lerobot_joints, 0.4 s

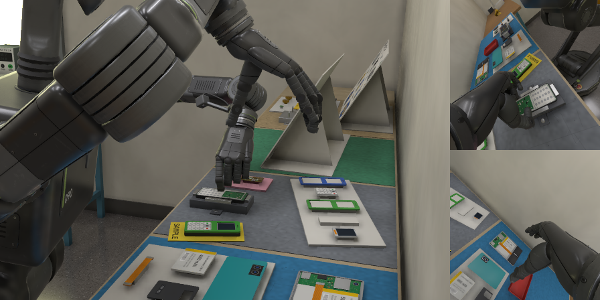R joints 136 31 -82 110 93 -97 79, 431 -70 293, 0 0 -100, 100 0 0, 96, tips 15 -12 123, 21 106 124, 4 106 125, -13 107 122, -28 104 102. L joints 80 79 -67 117 122 -80 -63, 344 278 44, -4 2 -100, 17 98 2, 28, tips 16 -18 107, 16 -77 107, 6 -44 73, -10 -40 65, -21 -39 59. Torso joints 185. Base. Camera 409 -869 500, -6 95 -30, 100 6 2
{"right_j1.pos": 136.0, "right_j2.pos": 31.3, "right_j3.pos": -82.5, "right_j4.pos": 109.8, "right_j5.pos": 92.5, "right_j6.pos": -97.1, "right_j7.pos": 78.7, "right_grip.pos": 100, "right_thumb_x.pos": 15.0, "right_thumb_y.pos": -12.0, "right_thumb_z.pos": 123.1, "right_index_x.pos": 21.1, "right_index_y.pos": 105.6, "right_index_z.pos": 124.2, "right_middle_x.pos": 4.0, "right_middle_y.pos": 106.3, "right_middle_z.pos": 125.3, "right_ring_x.pos": -12.5, "right_ring_y.pos": 106.7, "right_ring_z.pos": 121.6, "right_little_x.pos": -28.1, "right_little_y.pos": 104.3, "right_little_z.pos": 102.2, "left_j1.pos": 79.7, "left_j2.pos": 78.9, "left_j3.pos": -67.2, "left_j4.pos": 117.5, "left_j5.pos": 121.5, "left_j6.pos": -80.2, "left_j7.pos": -62.7, "left_grip.pos": 29, "left_thumb_x.pos": 15.8, "left_thumb_y.pos": -17.5, "left_thumb_z.pos": 106.6, "left_index_x.pos": 16.1, "left_index_y.pos": -76.6, "left_index_z.pos": 107.5, "left_middle_x.pos": 6.1, "left_middle_y.pos": -43.7, "left_middle_z.pos": 73.5, "left_ring_x.pos": -10.1, "left_ring_y.pos": -40.4, "left_ring_z.pos": 65.1, "left_little_x.pos": -21.0, "left_little_y.pos": -39.3, "left_little_z.pos": 58.8, "t1.pos": 185.3, "forward.pos": 0.0, "left.pos": 0.0, "turn_left.pos": 0.0}

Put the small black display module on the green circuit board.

{"right_j1.pos": 136.2, "right_j2.pos": 31.2, "right_j3.pos": -82.3, "right_j4.pos": 109.6, "right_j5.pos": 92.7, "right_j6.pos": -97.3, "right_j7.pos": 78.7, "right_grip.pos": 100, "right_thumb_x.pos": 14.9, "right_thumb_y.pos": -12.0, "right_thumb_z.pos": 123.1, "right_index_x.pos": 21.1, "right_index_y.pos": 105.6, "right_index_z.pos": 124.3, "right_middle_x.pos": 3.9, "right_middle_y.pos": 106.3, "right_middle_z.pos": 125.3, "right_ring_x.pos": -12.6, "right_ring_y.pos": 106.7, "right_ring_z.pos": 121.6, "right_little_x.pos": -28.2, "right_little_y.pos": 104.3, "right_little_z.pos": 102.2, "left_j1.pos": 86.3, "left_j2.pos": 64.8, "left_j3.pos": -70.6, "left_j4.pos": 106.8, "left_j5.pos": 117.0, "left_j6.pos": -79.3, "left_j7.pos": -54.9, "left_grip.pos": 28, "left_thumb_x.pos": 16.8, "left_thumb_y.pos": -17.7, "left_thumb_z.pos": 106.5, "left_index_x.pos": 16.0, "left_index_y.pos": -75.0, "left_index_z.pos": 107.0, "left_middle_x.pos": 6.1, "left_middle_y.pos": -43.8, "left_middle_z.pos": 73.9, "left_ring_x.pos": -9.8, "left_ring_y.pos": -40.4, "left_ring_z.pos": 65.9, "left_little_x.pos": -21.0, "left_little_y.pos": -39.3, "left_little_z.pos": 59.7, "t1.pos": 183.8, "forward.pos": 0.0, "left.pos": -0.1, "turn_left.pos": 0.0}
